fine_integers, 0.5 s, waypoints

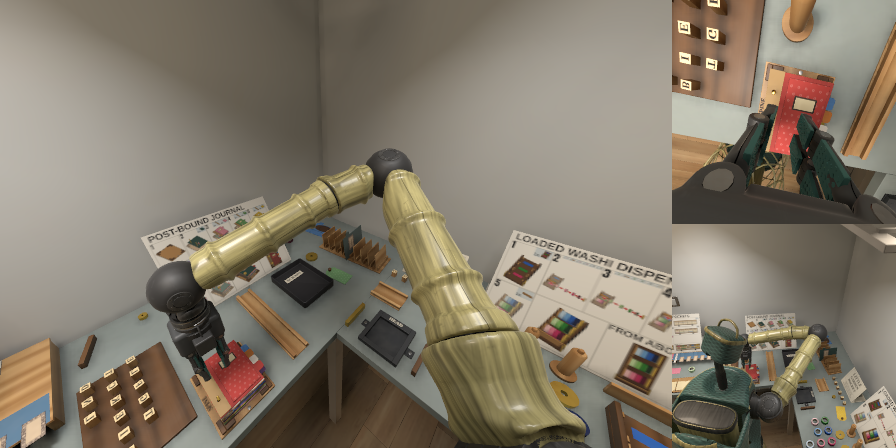R 512 61 118, 2 1 -100, 27 -96 -1, 29. Base. Head -29 30. Camera 129 -44 635, 76 -42 -50, -49 -87 0
51237,6136,11762,-31002,-4220,-267,2862,0,0,0,-5067,5220

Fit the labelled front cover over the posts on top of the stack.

60310,-9043,15214,-31183,1149,155,2862,3,0,4,-5061,5219
